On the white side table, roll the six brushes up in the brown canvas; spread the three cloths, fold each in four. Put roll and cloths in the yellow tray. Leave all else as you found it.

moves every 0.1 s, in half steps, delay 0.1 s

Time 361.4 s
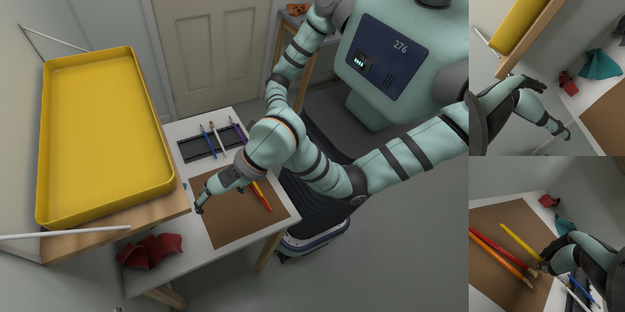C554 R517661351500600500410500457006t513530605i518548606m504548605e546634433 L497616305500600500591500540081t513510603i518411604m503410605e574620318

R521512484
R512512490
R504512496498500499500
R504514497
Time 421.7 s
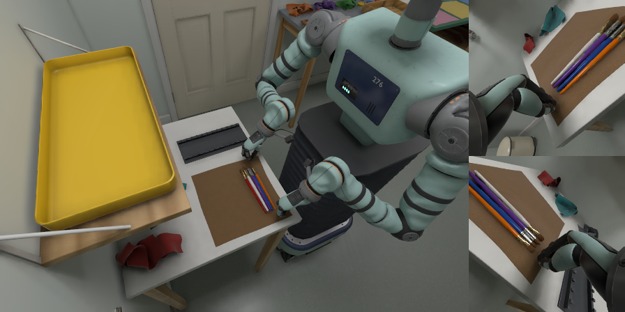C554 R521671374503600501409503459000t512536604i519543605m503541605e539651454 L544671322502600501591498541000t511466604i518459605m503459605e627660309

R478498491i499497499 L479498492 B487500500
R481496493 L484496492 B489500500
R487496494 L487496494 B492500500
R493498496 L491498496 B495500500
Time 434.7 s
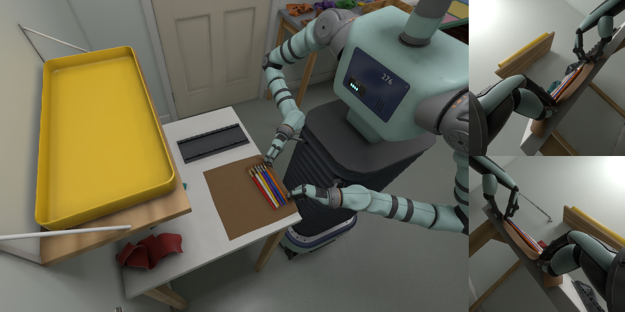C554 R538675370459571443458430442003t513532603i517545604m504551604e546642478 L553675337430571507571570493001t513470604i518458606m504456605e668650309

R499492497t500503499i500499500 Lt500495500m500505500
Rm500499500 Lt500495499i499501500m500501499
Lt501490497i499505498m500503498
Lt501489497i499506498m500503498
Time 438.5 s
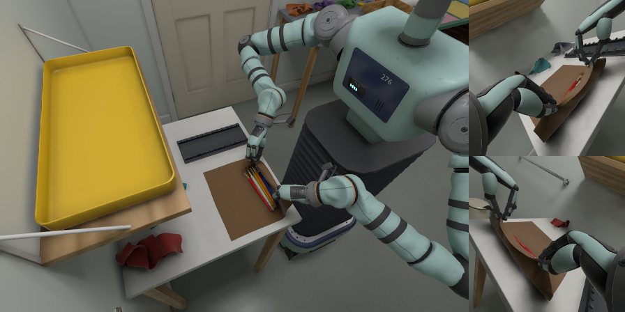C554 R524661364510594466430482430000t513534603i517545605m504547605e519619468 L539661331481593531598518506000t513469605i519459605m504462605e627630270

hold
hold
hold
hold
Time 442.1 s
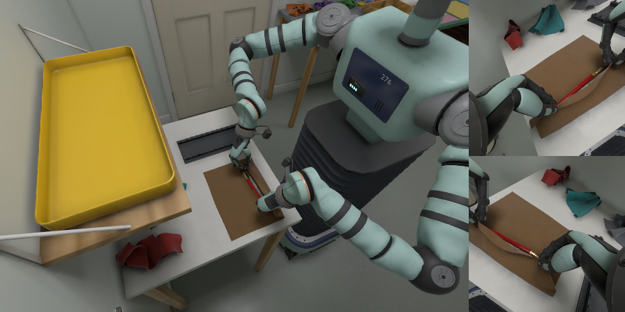C554 R515665361544589487415536461000t513536604i518546605m504547604e511613451 L531665327519589542586464537000t513469605i519459605m504462605e603626273

R497508501504506488500 L496508498505494489500
R498508499505506489500 L496508498505494489500
R498508499505506489500 L496506498505494489500
R498506499504504493500 L498506499504496493500
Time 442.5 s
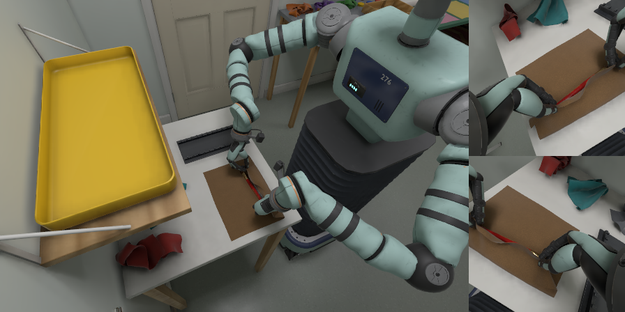C554 R515667360552585488418545466000t513536604i518546605m504547604e511613449 L530667326525585547580455539000t513469605i519459605m504462605e601625274

R497504501503502495500 L500504500503498495500
hold
L502498501
hold
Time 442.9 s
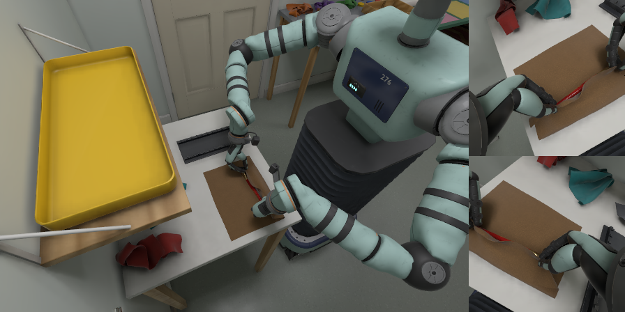C554 R514669360556582489419550469000t513536604i518546605m504547604e511613447 L529669326528582549577450539000t513469605i519459605m504462605e599625275

hold
hold
hold
hold
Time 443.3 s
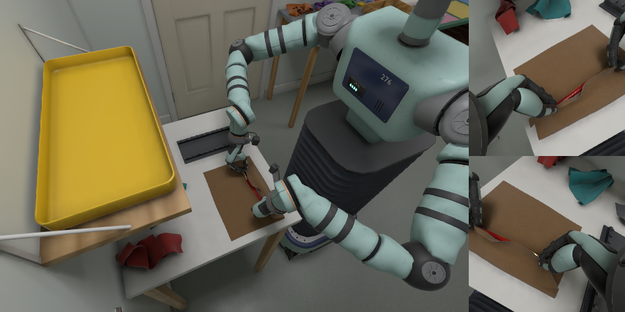C554 R514669360555582489419550469000t513536604i518546605m504547604e511613447 L529669326528582549577450539000t513469605i519459605m504462605e599625275

hold
hold
hold
hold
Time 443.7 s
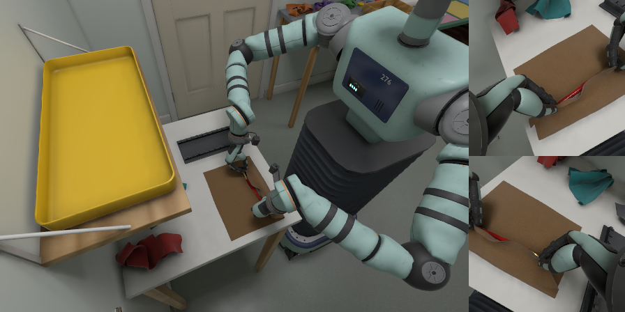C554 R514669360555583489419550469000t513536604i518546605m504547604e511613447 L529669326528582549577450539000t513469605i519459605m504462605e599625275

hold
hold
hold
hold
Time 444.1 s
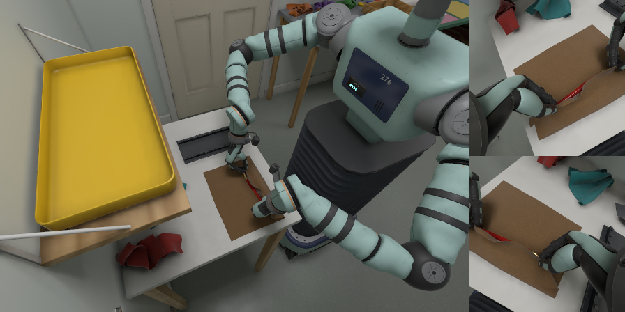C554 R514669360555583489419550469000t513536604i518546605m504547604e511613447 L529669326528582549577450539000t513469605i519459605m504462605e599625275

hold
hold
hold
hold
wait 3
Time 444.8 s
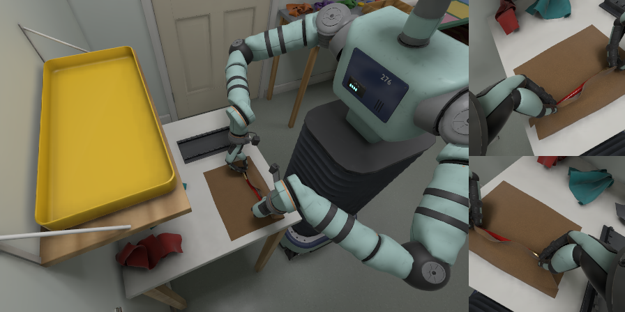C554 R514669360555583489419550469000t513536604i518546605m504547604e511613447 L529669326528582549577450539000t513469605i519459605m504462605e599625275

hold
hold
hold
hold
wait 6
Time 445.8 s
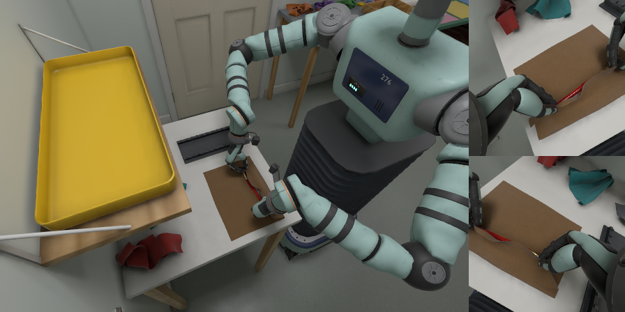C554 R514669360555583489419550469000t513536604i518546605m504547604e511613447 L529669326528582549577450539000t513469605i519459605m504462605e599625275

hold
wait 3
R500500500 L500500500
R498502499 L499502497
R496504498 L497504496
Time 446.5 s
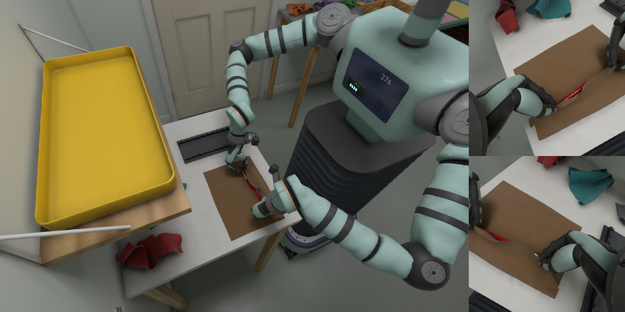C554 R514669360555583489419550469000t513536604i518546605m504547604e511613447 L529669326528582549577450539000t513469605i519459605m504462605e599625275

R494504499 L495504497
R494504499 L495504497
R496502500 L496502498
R498500499t501501499i500498499m500501501 L498500499t500493498i499503499m500498500
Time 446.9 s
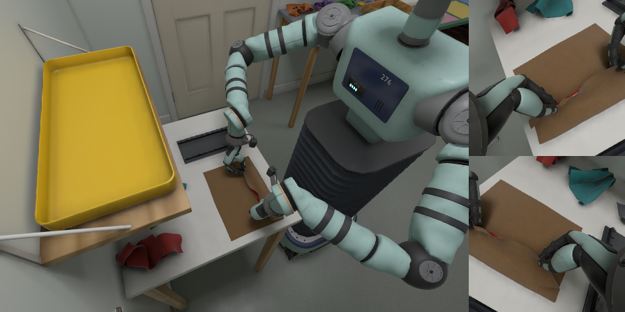C554 R512671360555582489419550469000t513536604i518546605m504547604e511614447 L528671325528582549577450539000t513469605i519459605m504462605e599626275

R498500499t500495500i500503500m500504501 L498500499t500499499i499495500m499491500
Rt500492501i500506500m500505501 L498498499t500504499i499488501m500488500
R497498501t500491501i500506500 L498498499t500505499i499486501m500488500
R494498499t500494501 L495498497t500505500i500488500
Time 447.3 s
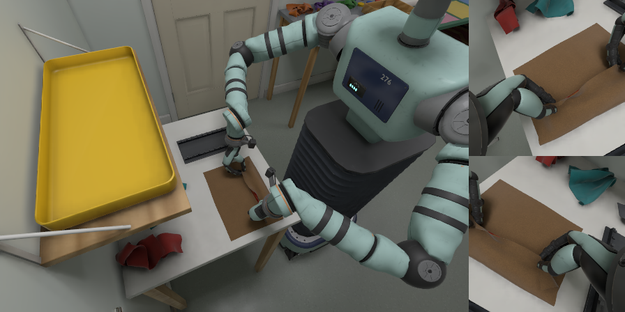C554 R512671359555582489419550469007t513531604i518549605m504551605e511614446 L527671325528582549577450539004t513470604i518453606m504453605e599626276

R493496496 L490496497i500496499m500497500
R489496495 L488496496i500501499
R487496494 L487496494
R489496495 L489496495
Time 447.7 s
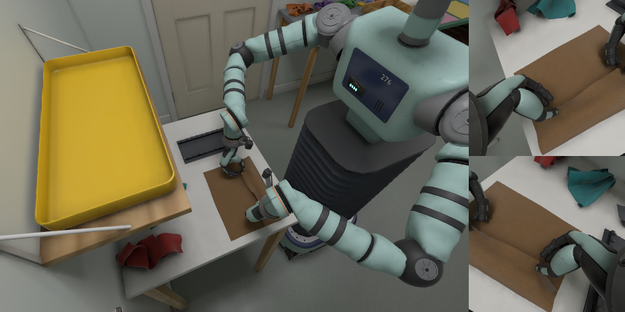C554 R509671358555582489419550469013t513526605i518552605m504552605e511614445 L525671324528582549577450539014t513474605i518447605m504448605e597626276

R491496496 L492496498
L496496498
R500496500 L500496500
hold
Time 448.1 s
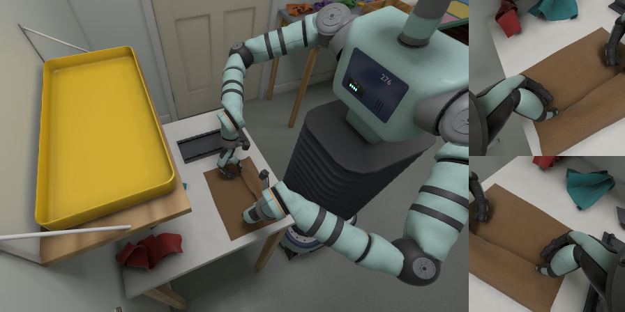C554 R507671357555582489419550469013t513526605i518552605m504552605e511614444 L523671323528582549577450539014t513474605i518447605m504448605e596625277

hold
hold
R502492501499500502500t500495500i500505500m500505500 L502492501499500502500t500505500i500495500m500495500
R502486501497498505500t500490500i500511500m500511500 L502484501497502505500t500510500i500490500m500489500
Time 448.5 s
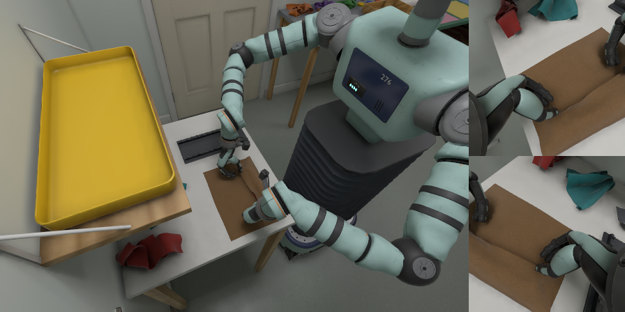C554 R507671357555583489419550469013t513526605i518552605m504552605e511614444 L523671323528582549577450539014t513474605i518447605m504448605e596625277

R504480502496496509500t500485500i500515500m500516500 L501480503496504509500t500515500i500485500m500484500
R504476500496496509500t500482500i500518500m500518500 L503478504496504509500t500518500i500483500m500482500
R504476500495496511500t500481500i500518500m500518500 L501476503495504511500t500519500i500482500m500482500
R503478499494496513500t500484500i500515500m500515500 L501476503494504513500t500515500i500485500m500486500
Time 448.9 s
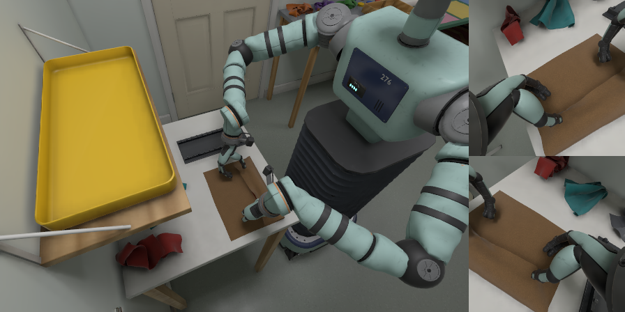C554 R507667357550586487417544465048t512510605i518570605m504570605e511612445 L523667323524586546581457539048t512490605i518430606m504430605e597624276

R503480499494496513500m500509500 L503480504494502513500
R504484500494498513500 L502486505494502513500
R507490499494500513500 L504490506494502513500
R511494501496500513500 L507492508494500513500
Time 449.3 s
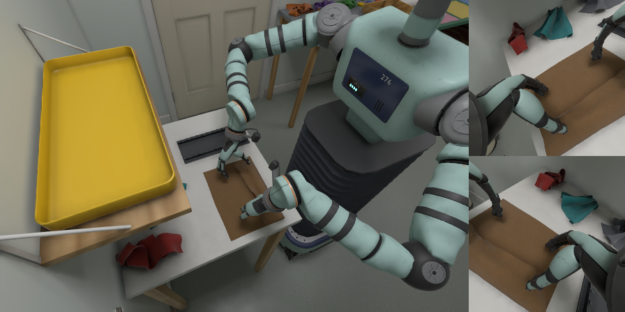C554 R508664357542590484414533462072t512497605i518582605m503581605e510612448 L522664324516590541586467539071t512503605i518418606m504419605e598624274

R515494501495500515500 L510494512493500514500
R520492501492500516500 L513494513494500517500
R523494503492500516500 L516494517494500517500
R526496502492500516500 L518494518492500516500
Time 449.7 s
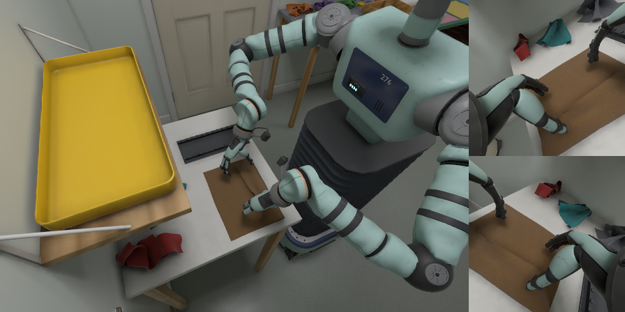C554 R511663357531593480411521461073t512496605i518582605m503581605e511613449 L524663326505593536589479540072t512503605i518418606m504419605e602626274

R526496502492500516500 L520496519492500516500
R526496502494500517500 L520498519493500514500
R524496501495500515500 L518496518493500514500
R521498502495500511500e504508500 L517496515496500513500
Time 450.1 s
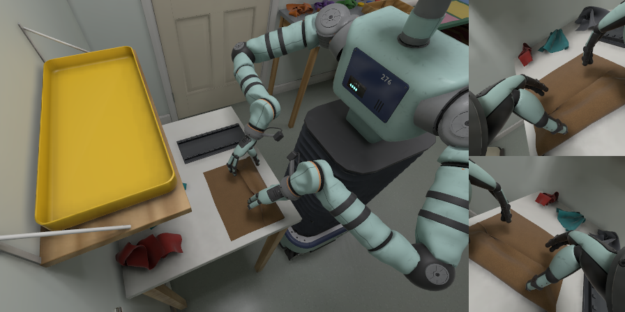C554 R515663357519595475409507460073t512496605i518582605m503581605e513617451 L528663329494595531591492541072t512503605i518418606m504419605e606630275

R519496503496500509500 L513496513497500510500
R514496503496500507500 L509496509496500507500
R508498502498500504500 L506498505
L503498504
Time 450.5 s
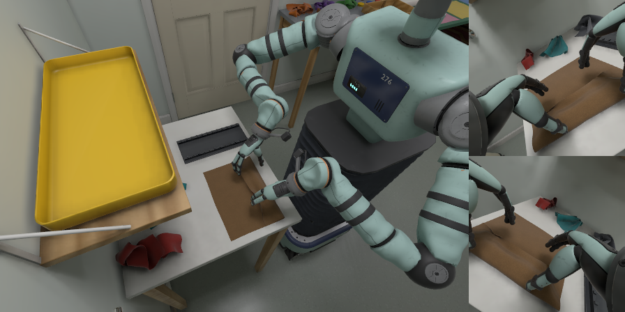C554 R519663357513595471408500460073t512496605i518582605m503581605e514619451 L530662331487595528591500541072t512503605i518418606m504419605e609633276

hold
hold
R502504501 L502504501
R502512501 L502512501
R502518501502500501500 L504518502498502499500
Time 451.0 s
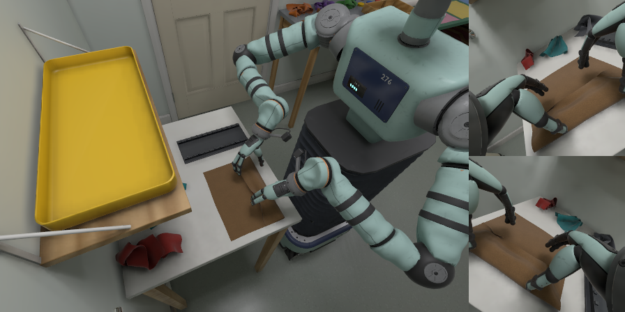C554 R519663357513595472408500460073t512496605i518582605m503581605e515620451 L530663332487595528591500541072t512503605i518418606m504419605e609633277

R502520501 L502520501
R502522501502500501500 L502522501
R502522501 L501522503
R502518501 L504518502
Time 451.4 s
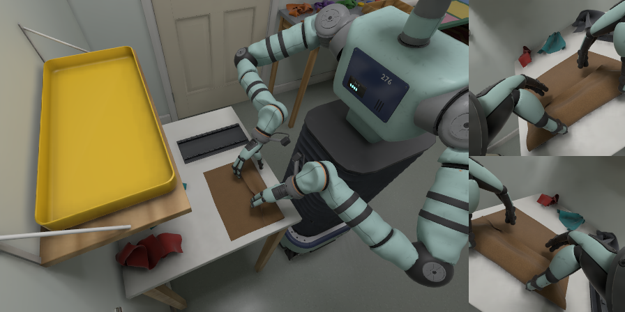C554 R519668357513595473409501460073t512496605i518582605m503581605e516622451 L530668332488596527591500540072t512503605i518418606m504419605e610635277

R504512502t500501500i500497500m500497500 L504512502t500499500i500502500m500503500
R504506502i500498500m500499500 L502508501497500501500t500498500i500501500m500501500
R502504501t500505501i500495501m500498500 L502504501t500494501i500504501m500502500
R502502501t500503500i500499500m500499500 L502502501t500499500i500499500
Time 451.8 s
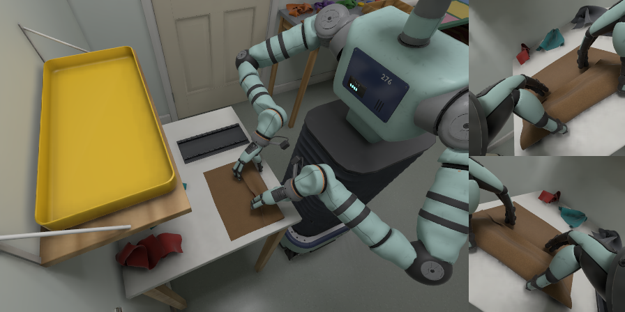C554 R519672357512595473409500460070t512497605i518580605m503580605e517624451 L530672332488596527591500541069t513502605i518420606m504420605e611636279

R504500502t500502500i500497500 L502500501t500498500i500502500m500502500
Rt500498499i500501500 Lt500502499i500499499m500501500
R501498503t500499500i500499500m500499500 Lt500501500i500499500m500501500
Rt500504500i500497500m500497500 Lt500496500i500502500m500503500
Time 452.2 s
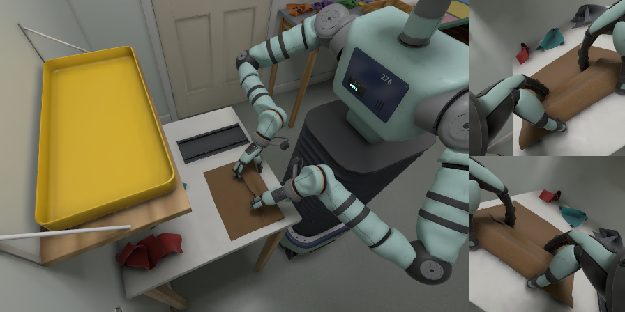C554 R519673357512595473409500460066t513500605i518577605m503579605e517625451 L530673332488596526591500541065t513499605i518421606m504422605e612637279

Rt500503500i500498500 L504498502t500499500i500501500m499500500
Rm500499500 Lt500497500i500503500m500501500
Rt500499500i500501500m500499500 Lt500501500i500500499
Rt500501500i500499500 L502496501t500499500i500501500m500501500
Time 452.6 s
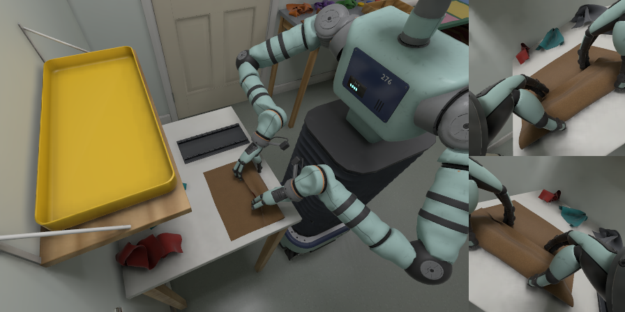C554 R519673357512595473409500460062t513502605i518576606m504577605e517625451 L530673332488596526591500541063t513498605i518422606m503423605e612637279

Rt500505500i500496500m500498500 Lt500495500i500503500m500503500
Rt500503500i500498500m500498500 Lt500497499
R504496502i500499500 Lt500499500i500503500m500501500
Ri500499500m500498500 L504498502m500502500
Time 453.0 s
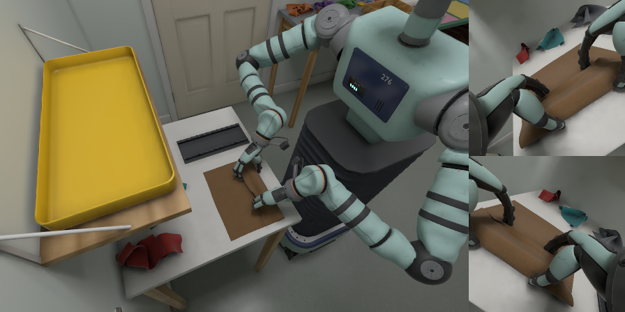C554 R519673357512595473408500460057t513504605i518573606m504575605e517625451 L530673332488596526591500541058t513495605i518425605m503425605e612637279

R504498502m500499500 Lt500498500m500501500
R505498503t500504500i500497500m500498500 L504496502t500493500i500503500m500502500
Rt500506500i500496500m500498500 L504496502t500497500i500505500m500504500
R504496502 L504498502t500496500m500505500
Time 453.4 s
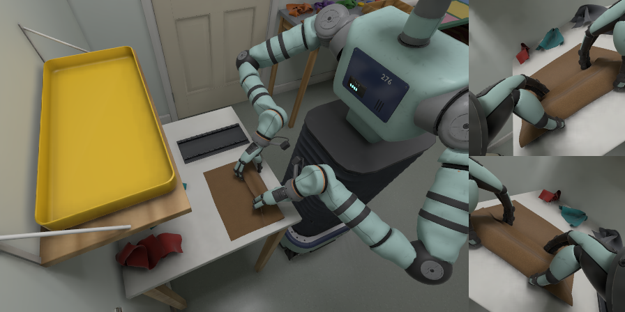C554 R520673357512595473408500460055t513505605i518572606m504574605e518625451 L531673332488596526591500541055t513493605i518427605m503426605e612637279

R504498502t500505500i500496500m500497500 L504498502t500497500i500504500m500505500
R504498502t500505500i500496500m500496500 L505496503i500501500m500501500
R504498500t500505500i500496500m500496500 Lt500493500i500504500m500502500
R504498500t500505499i500496499m500496499 L504498502i500504500
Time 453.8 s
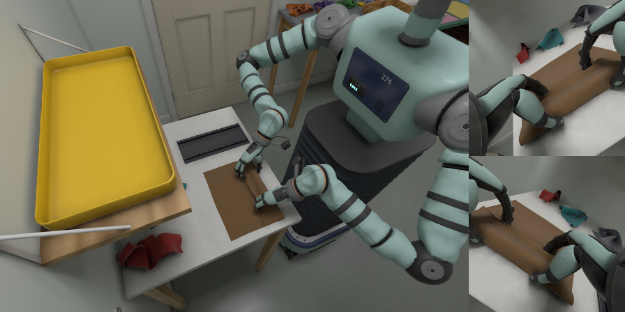C554 R520673358512595473409500460047t513510605i518569606m504571605e518625451 L531673332488596526591500541047t513490605i518431605m503431605e612637279

R504498502t500505499i500496499 Lt500493499i500505499m500503499
Rt500506499i500495499m500495499 Lm500504499
Rm500495500 Lt500494499i500504500
Rt500506500 Lt500494499i500504500m500505500
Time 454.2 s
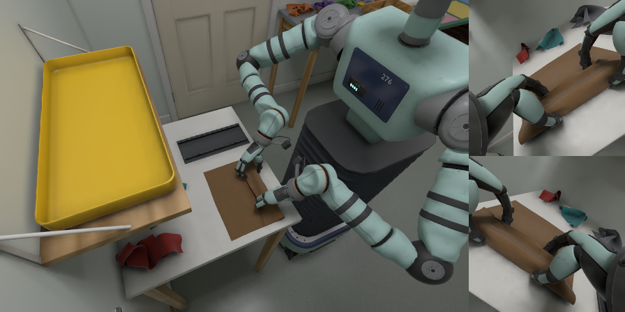C554 R520672358512595473409500460043t513512604i518566605m504570605e518625451 L532673333488596526591500541041t513486604i518435605m503431605e613637279

R504500502i499496500m500495500
Rt500505500i500497500m500496500 Lt500495500i500503500m500504500
Rt500505499i500496500m500496500 L504496502t500496500i500503500m500504500
Ri500496500m500496500 Lt500496500i500503500
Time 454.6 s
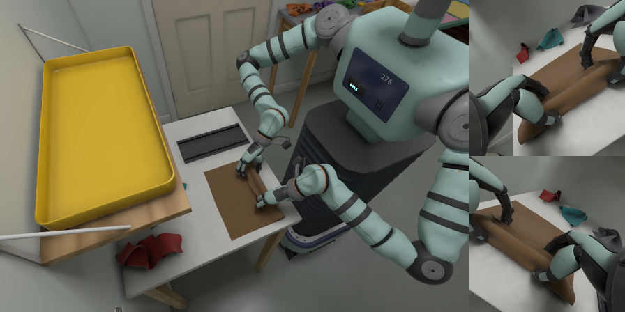C554 R521673358512595473409500460035t513516604i518562605m504566605e518625451 L532673333488596526591500541034t513482604i518438605m503434605e613637279

Rt500505499m500496499 Lt500495499i500504499m500504499
Ri500497500m500495500 Lm500504499
R504500502 L502500501t500495499
Rt500504500i500497500 Li500502500m500504500
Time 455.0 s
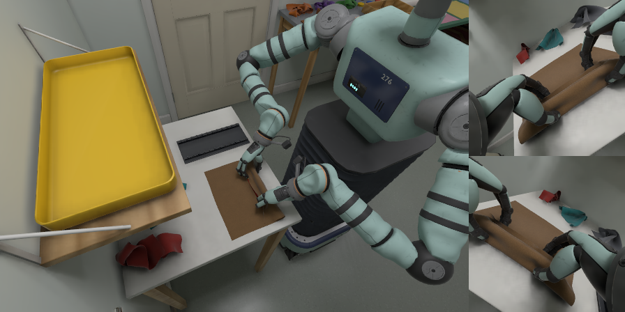C554 R521672358512595473409500460031t513518604i518560605m504564605e518625451 L532672333488596526591500540029t513480604i518441605m503436605e613637279

R502502501502500501500t500505500m500495499
Rt500504500i500497500m500496499 Li500502500
R502498501t500504499 Lt500497500i500502500m500503500
Rt500504499i500497499m500496499 Li500502500
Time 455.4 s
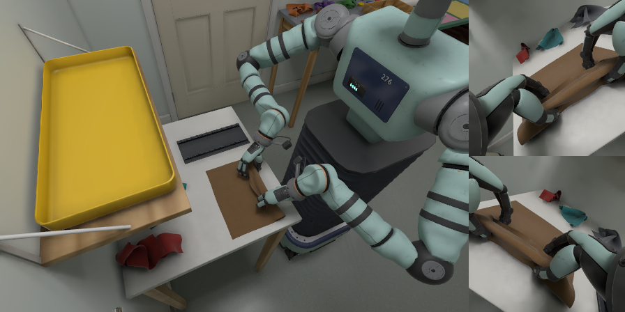C554 R521673358512596474409500460025t513521604i518557605m504561605e518625451 L532673333488596526591500541024t513477603i518442604m503439605e613637279

Rt500504499 L501498503i500502500
Lt500496500i500502500m500503500
Rm500497500 Li500502500
Lt500496499i500502500m500504499
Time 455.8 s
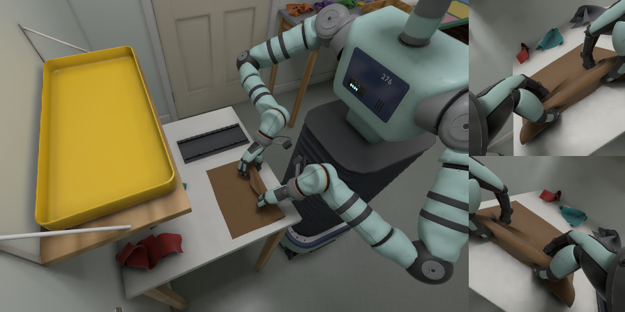C554 R521672358512596474409500459023t514522604i518555604m504559605e518625451 L532672333488596526591500541023t513477604i518444605m503440605e613637279

Lt500497499
hold
Lt500498500m500503500
Lt500499500i499500500m500502500
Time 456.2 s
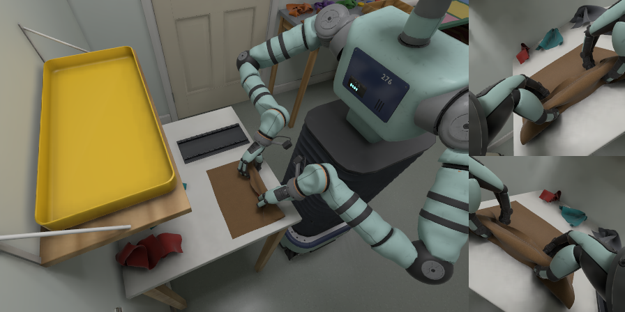C554 R521672358512596474409500460023t514522604i518555604m504559605e518625451 L532672333488596526591500541022t513477604i518445605m503441605e613637279

Lt500499500i500499500
Lt500499500
hold
Lt500499500
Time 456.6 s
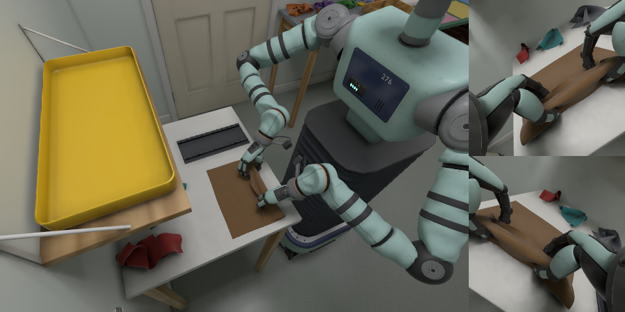C554 R521672358512596474409500460023t514522604i518555604m504559605e518625451 L532672333488596526591500540023t513478604i518444605m503441606e613637279

hold
Lt500499500
hold
Ri500499500
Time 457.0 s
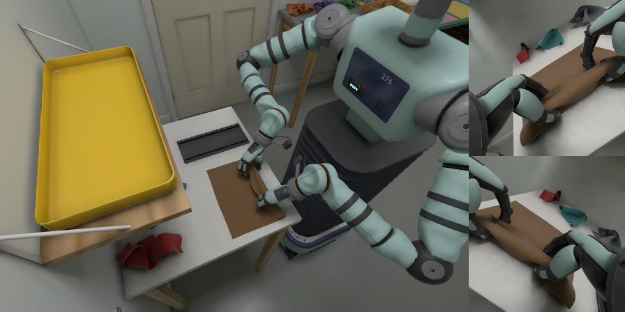C554 R521672358512596474409500460022t514522603i518555604m504559605e518625451 L532672333488596526591500540024t513479605i518444605m503441606e613637279

Rt499504500
hold
Ri500498500
Rm500497499
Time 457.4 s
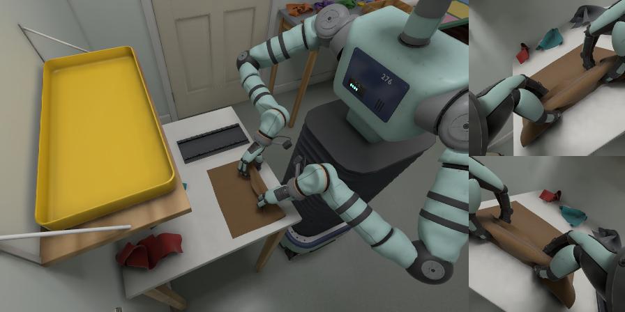C554 R521672358512596474409500460021t514523604i518555604m504558605e518625451 L532672333488596526591500541025t513480605i518444605m503441606e613637279

Rt500502500i500499501
Rt499500500m500498500 Lt499500500i500498501m500501500
hold
hold
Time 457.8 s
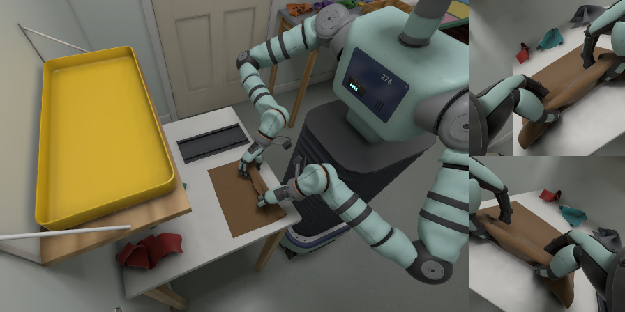C554 R521673358512596474409500460018t513524604i518554605m504557605e518625451 L532673333488596526591500541024t513479605i518444605m503442605e613637279

hold
Rm500499500
hold
Rt500499500
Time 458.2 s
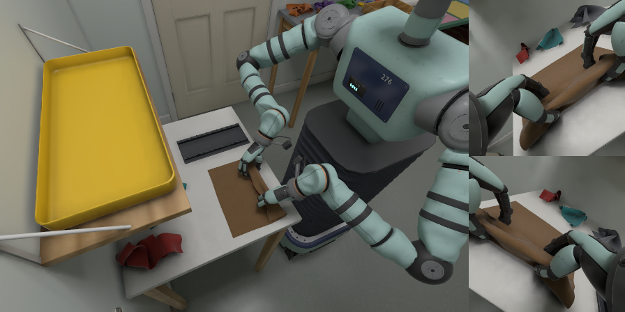C554 R521673358512596474409500460019t513524604i518554605m504556605e518625451 L532673333488596526591500541025t513480605i518442606m503442606e613637279

Lt499500499m500500499
hold
Ri500501500
hold
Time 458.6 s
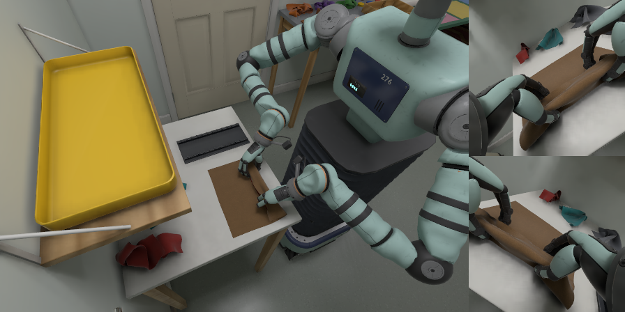C554 R521673358512596474409500460020t513522604i518554605m504556605e518625451 L532673333488596526591500541026t512480604i518442606m503442605e613637279

hold
Lm500500501
Lt500499501
hold
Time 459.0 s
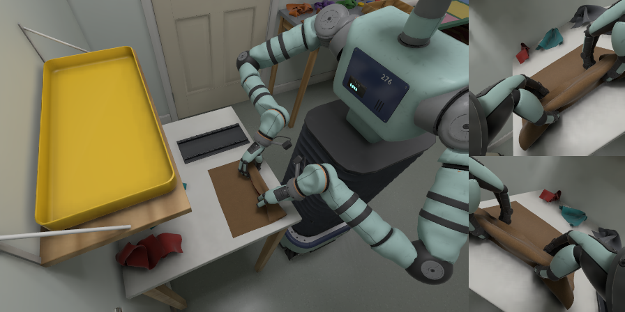C554 R521673358512596474409500460020t513522604i518554605m504556605e518625451 L532673333488596526591500541026t512480604i518442606m503441605e613637279

Lm500501500
hold
hold
hold
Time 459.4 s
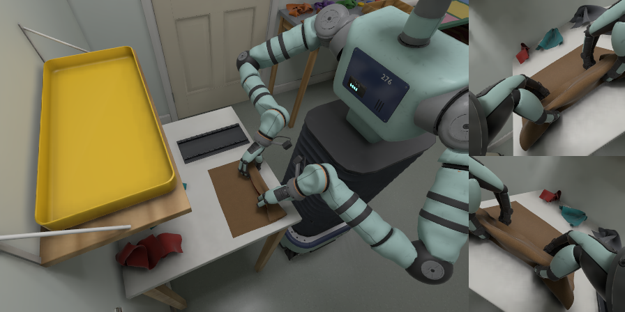C554 R521673358512596474409500460020t513522604i518555605m504556605e518625451 L532673333488596526591500541026t512480605i518442606m503441606e613637279

Lm500501499
hold
hold
hold
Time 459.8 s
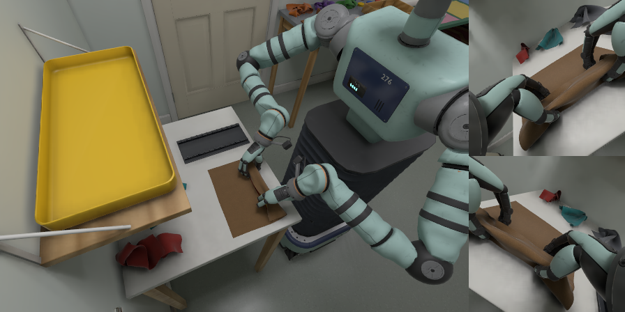C554 R521673358512596474409500460020t513522604i518555605m504556605e518625451 L532673333488596526591500541025t512480605i518442606m503442605e613637279

Lt501499499
hold
Lt501502499i500497499m500498500
L498498499t500503500
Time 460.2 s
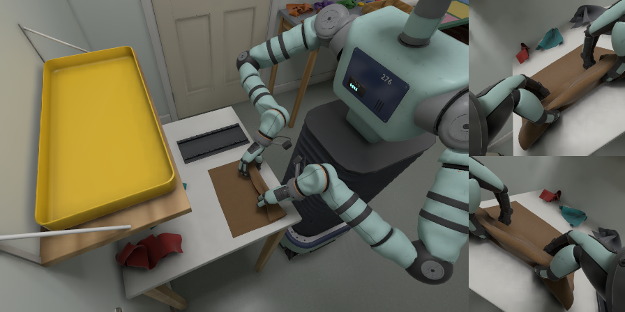C554 R521673358512596474409500460020t513522604i518555605m504556605e518625451 L532673333488596526591500541025t513479604i518442606m503442605e613637279

L496498498t500505500i500496500m500496501
L496496498i500497500m500496500
L496496498t500505500i500496500m500495500
L496498498i500496500m500496500
